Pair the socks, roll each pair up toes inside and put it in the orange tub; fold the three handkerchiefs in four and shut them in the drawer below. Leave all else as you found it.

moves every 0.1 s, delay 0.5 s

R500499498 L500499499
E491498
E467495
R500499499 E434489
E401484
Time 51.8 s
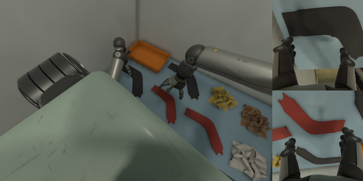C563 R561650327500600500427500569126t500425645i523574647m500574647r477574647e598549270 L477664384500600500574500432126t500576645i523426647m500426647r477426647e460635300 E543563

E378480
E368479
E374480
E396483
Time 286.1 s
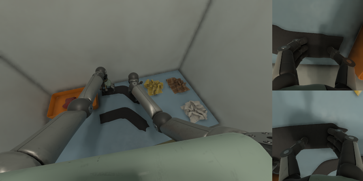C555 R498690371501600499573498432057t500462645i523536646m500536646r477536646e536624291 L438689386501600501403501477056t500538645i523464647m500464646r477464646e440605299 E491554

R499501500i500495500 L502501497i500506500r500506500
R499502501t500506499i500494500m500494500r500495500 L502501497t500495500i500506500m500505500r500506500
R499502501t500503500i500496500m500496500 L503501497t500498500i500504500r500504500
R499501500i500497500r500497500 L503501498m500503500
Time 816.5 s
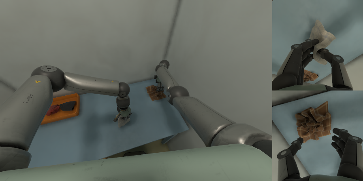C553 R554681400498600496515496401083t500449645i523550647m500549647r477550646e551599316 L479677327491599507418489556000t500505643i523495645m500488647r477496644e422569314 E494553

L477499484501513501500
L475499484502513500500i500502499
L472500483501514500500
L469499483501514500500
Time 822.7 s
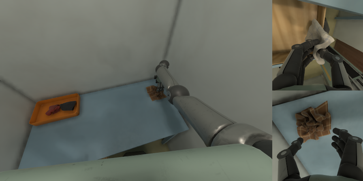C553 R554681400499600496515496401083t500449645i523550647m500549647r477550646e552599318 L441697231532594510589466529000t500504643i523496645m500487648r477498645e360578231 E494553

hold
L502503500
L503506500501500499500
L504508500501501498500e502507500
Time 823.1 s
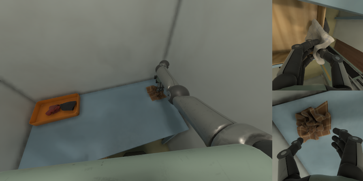C553 R554681400499600496515496401083t500449645i523550647m500549647r477550646e552599318 L441697231532594510589466529000t500504643i523496645m500487648r477498645e360578231 E494553

L506510501501501497500e503509500
L507513501501500497500
L507514501501500497500
L508513501502500496500
L510512502502500496500
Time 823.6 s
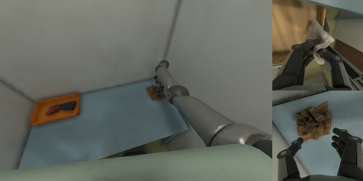C553 R554681400499600496515496401083t500449645i523550647m500549647r477550646e552599318 L441698231533594511589465529000t500504643i523496645m500487648r477498645e361579232 E494553

L511512502501501496500
L509512501501501496500
L504512500501501496500
L499512498501500496500
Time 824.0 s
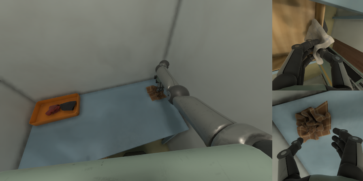C553 R554681400499600496515496401083t500449645i523550647m500549647r477550646e552599318 L443703232537592512588461528000t500504643i523496645m500487648r477498645e362584233 E494553

L494512497501500497500
L491512496502501497500
L490512496502501496500
L490511496501500497500
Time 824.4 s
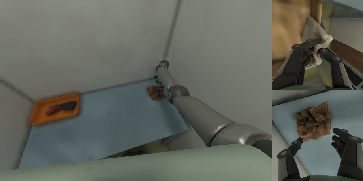C553 R554681400499600496515496401083t500449645i523550647m500549647r477550646e552599318 L448709233544589514585454526000t500504643i523496645m500487648r477498645e365590235 E494553

L490510497501500497500
L489511496501501497500
L489511496501501497500
L489510496
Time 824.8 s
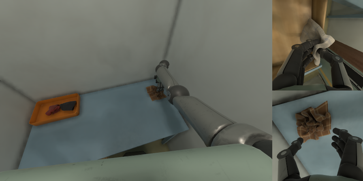C553 R554681400499600496515496401083t500449645i523550647m500549647r477550646e552599318 L446715233548586515583449525000t500504643i523497645m500487648r477498645e366593235 E494553

L490510496500500498500
L490511496501500497500
L490511496
L490510496501500498500
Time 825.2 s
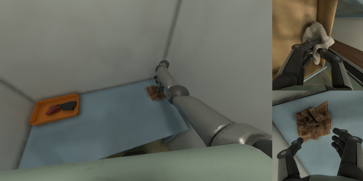C553 R554681400499600496515496401083t500449645i523550647m500549647r477550646e552599318 L441720231553583516580445523000t500504643i523497645m500487648r477498645e367595235 E494553

L490510497501500498500
L489510496500501498500
L489510496500500498500
L489509497501500498500
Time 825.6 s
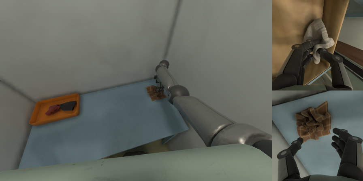C553 R554681400499600496515496401083t500449645i523550647m500549647r477550646e552599318 L436725230557581517578441522000t500504643i523497645m500487648r477498645e369597234 E494553

L489509496
L489508495501500499500
L490507496501500498500
L490505496
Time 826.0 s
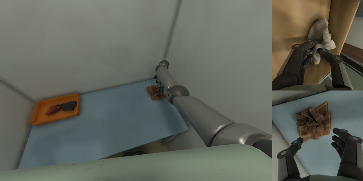C553 R554681400499600496515496401083t500449645i523550647m500549647r477550646e552599318 L432729229559579517576439521000t500504643i523497645m500487648r477498645e371600233 E494553

L493504498
L496503497500500500500
L498501498
hold
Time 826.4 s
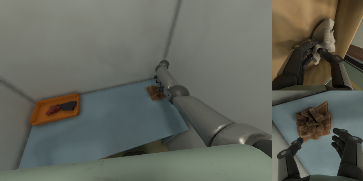C553 R554681400499600496515496401083t500449645i523550647m500549647r477550646e552599318 L426734227562577518574436520000t500504643i523497644m500487648r477498645e373604232 E494553

hold
hold
L502502500500499500500t500493497
L503505500499499502500t500498499i500498501m500508498r500497501
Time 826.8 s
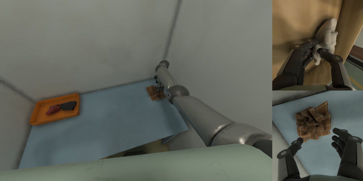C553 R554681400499600496515496401083t500449645i523550647m500549647r477550646e552599318 L423736226563576518573435520000t500504643i523497644m500487648r477498645e374606230 E494553

L503503500498500507500t500507501i500493502m500502499r500492502
L502499500497500511500t500506501i500495502m500504499r500494502
L501498500496500514500t500509501i500492501m500500498r500491501
L501498499496500515500t500505501i500497501m500501499r500497501
L501498499496500515500t500505500i500495500m500497499r500495500
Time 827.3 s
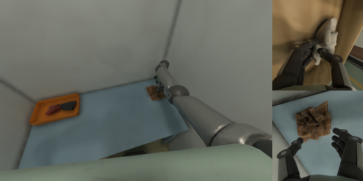C553 R554681400499600496515496401083t500449645i523550647m500549647r477550646e552599318 L422736226563576518573435520000t500504643i523497644m500487648r477498645e375606230 E494553

L500499498495500515500t500502500i500498500m500498500r500498500
L499500499496500515500t500505500i500495500m500495500r500495500
L499500499496500514500t500502500i500498500m500498500r500498500
L498499499496500512500t500505500i500496500m500495500r500496500e501501509
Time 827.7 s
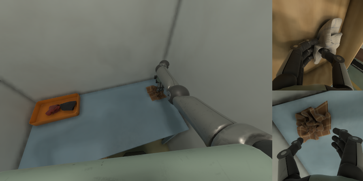C553 R554681400499600496515496401083t500449645i523550647m500549647r477550646e552599318 L423737226551585515581447524003t500510645i523491646m500490647r477491646e372603233 E494553

L497499499497500511500t500502500i500499500m500498500r500499500
L496500498497500511500t500505500i500495500m500495500r500495500
L495500497497500509500t500502500i500498500m500498500r500498500
L492500497498500507500t500504500i500495500m500495500r500495500
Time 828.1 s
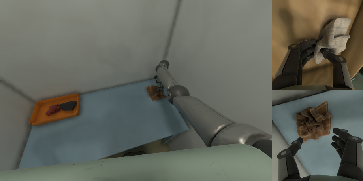C553 R554681400499600496515496401083t500449645i523550647m500549647r477550646e552599318 L422737226530595509591469527010t500515645i523487646m500487646r477487646e371600235 E494553

L491500496499500505500t500507500i500493500m500493500r500493500
L495500497t500508500i500492500m500492500r500492500
hold
Lr500497500
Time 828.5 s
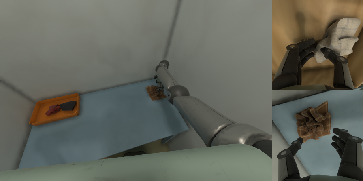C553 R554681400499600496515496401083t500449645i523550647m500549647r477550646e552599318 L420737225513599504595486528017t500518645i523484646m500483646r477484647e371601237 E494553

hold
hold
L503498499501500502500
L505497500502499504500
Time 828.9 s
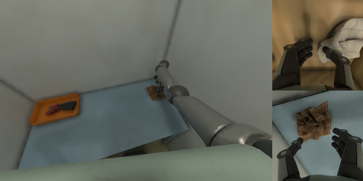C553 R554681400499600496515496401083t500449645i523550647m500549647r477550646e552599318 L416737224506600502596494528030t500524645i523477646m500477646r477477647e371601238 E494553

L507496500503499506500
L508495501504499507500
L507495501504498508500
L506496502505497508500
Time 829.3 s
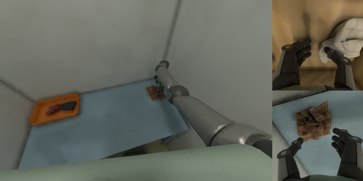C553 R554681400499600496515496401083t500449645i523550647m500549647r477550646e552599318 L416737224506600502596494528036t500528645i523474647m500474646r477474647e371601238 E494553

L505498503506497507500
L503498504507496506500
L502499506508496505500
L500499507508496505500
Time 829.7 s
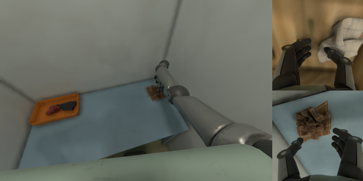C553 R554681400499600496515496401083t500449645i523550647m500549647r477550646e552599318 L419736225496600506596502530036t500528645i523474647m500474646r477474647e373603237 E494553

L501499507508496505500
L501499507508496505500
L499500508508496505500
L498500509508495505500
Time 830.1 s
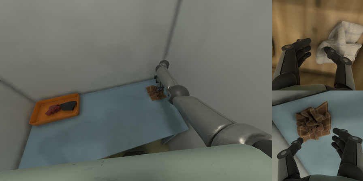C553 R554681400499600496515496401083t500449645i523550647m500549647r477550646e552599318 L420735227486598515593508535036t500528645i523474647m500474646r477474647e376608236 E494553

L497500509508495505500
L496501509507495505500
L496501509506495504500
L495500507505495503500
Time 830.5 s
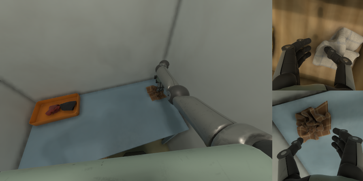C553 R554681400499600496515496401083t500449645i523550647m500549647r477550646e552599318 L420735231478594525590510542036t500528645i523474647m500474646r477474647e381614235 E494553

L494500506504496502500
L495501506503497502500
L495501504502498502500
L497500502
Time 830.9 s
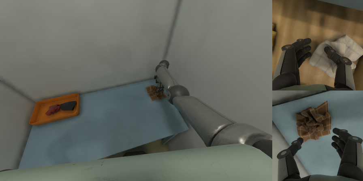C553 R554681400499600496515496401083t500449645i523550647m500549647r477550646e552599318 L417735236469589533586511550036t500528645i523474647m500474646r477474647e387619236 E494553

L499500501501499500500
hold
hold
L500499499
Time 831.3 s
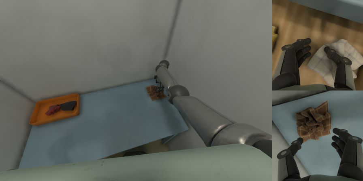C553 R554681400499600496515496401083t500449645i523550647m500549647r477550646e552599318 L415735239465586536583511555036t500528645i523474647m500474646r477474647e389621236 E494553

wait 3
L501495499
L501490499499500500500
L502486499498500499500
L503484497497500498500
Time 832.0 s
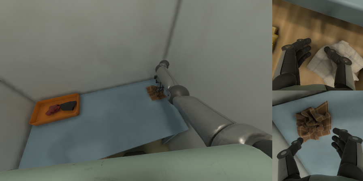C553 R554681400499600496515496401083t500449645i523550647m500549647r477550646e552599318 L414736239464586536582511556036t500528645i523474647m500474646r477474647e389621236 E494553

L503482496496500497500
L504481495494500496500e483482511
L507481493492501495500
L509482491492501494500
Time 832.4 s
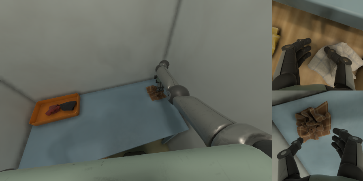C553 R554681400499600496515496401083t500449645i523550647m500549647r477550646e552599318 L414733239464586535582511556036t500528645i523474647m500474646r477474647e388620237 E494553

L511482491492500494500
L512484491492500494500
L513485491493501494500
L513486492494501494500
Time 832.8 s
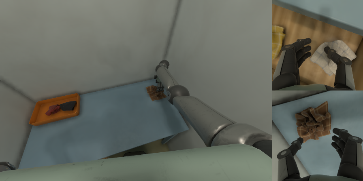C553 R554681400499600496515496401083t500449645i523550647m500549647r477550646e552599318 L416725237469591528583511555036t500528645i523474647m500474646r477474647e382614242 E494553

L513488493495500495500
L512490493496500496500
L510493494497500497500
L508495496497500497500
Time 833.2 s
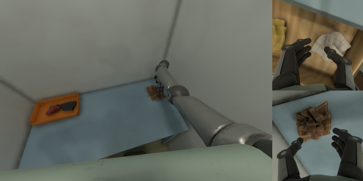C553 R554681400499600496515496401083t500449645i523550647m500549647r477550646e552599318 L420719233476595518584511553036t500528645i523474647m500474646r477474647e374605241 E494553

hold
hold
hold
L501499499500497499500t500498500i500502500m500501500r500502500
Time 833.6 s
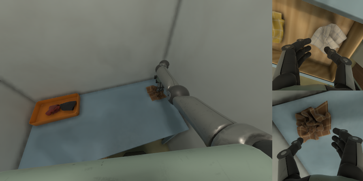C553 R554681400499600496515496401083t500449645i523550647m500549647r477550646e552599318 L425714230484598511585508552036t500528645i523474647m500474646r477474647e371600239 E494553

L500499498500494499500t500495500i500505500m500505500r500505500
L499500497500490498500t500491500i500508500m500508500r500509500
L498501497501487497500t500489500i500511500m500511500r500511500
L498502497501486496500i500507500m500508500r500507500
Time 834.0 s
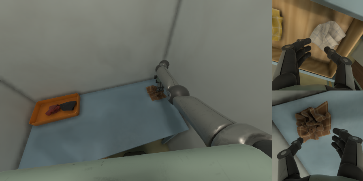C553 R554681400499600496515496401083t500449645i523550647m500549647r477550646e552599318 L427713229486599508585507552036t500528645i523474647m500474646r477474647e370598239 E494553

L498503498500485496500t500496499i500502500m500502500r500502500
L498504498500484496500t500499500i500501500m500501500r500501500
L498504499500484496500t500497500i500504500m500503500r500504500
L498505498500484496500t500498499i500502499m500501499r500502499
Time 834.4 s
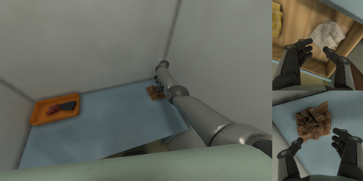C553 R554681400499600496515496401083t500449645i523550647m500549647r477550646e552599318 L426713229488599507579505562026t500523645i523479647m500479646r477480647e369597238 E494553

L499506498500485496500t500493498i500504499m500504499r500504499
L499507499500485496500t500498500i500502500m500502500r500502500
L499507499500484496500t500499500i500501500m500500501r500501500
L500507499500484497500t500496498i500503499m500502499r500503499
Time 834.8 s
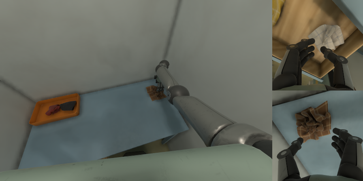C553 R554681400499600496515496401083t500449645i523550647m500549647r477550646e552599318 L426715228493600505562500578015t500517645i523484647m500484646r477484647e367594235 E494553

L499509499500484497500t500500501i500501500m500501500r500500501
L500512500501484498500t500498500i500501500r500501500
L500515500500485500500t500495498i500502499m500503499r500503499
L500517500500486500500t500502501i500499501m500499501r500499500
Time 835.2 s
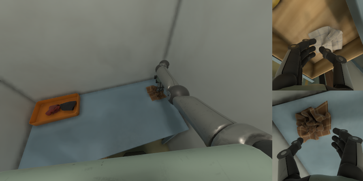C553 R554681400499600496515496401083t500449645i523550647m500549647r477550646e552599318 L425718228498600504542497591008t500513644i523487646m500487646r477488646e366593233 E494553

L500516501500487500500i500499501m500500501
L501512500500490500500t500504502r500498501
L501509500500494500500
L500504500500497500500
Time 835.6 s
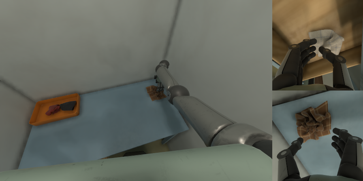C553 R554681400499600496515496401083t500449645i523550647m500549647r477550646e552599318 L424723228501600504518496598006t500512644i523489646m500488646r477489646e367595232 E494553

hold
L501499499
hold
hold
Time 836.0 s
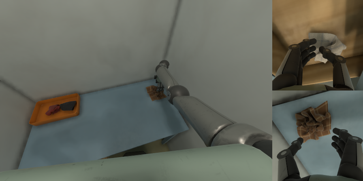C553 R554681400499600496515496401083t500449645i523550647m500549647r477550646e552599318 L424729229500600504501496600007t500513645i523488647m500488647r477488646e370599232 E494553

L501501499
L501504499
L501506499
L500507500
L500508500
L500508499
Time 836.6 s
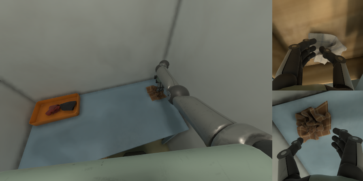C553 R554681400499600496515496401083t500449645i523550647m500549647r477550646e552599318 L424730229500600504499496600008t500513645i523488647m500488647r477488647e370600232 E494553

L500508499
L500507499
L500505499
L501503500500500501500
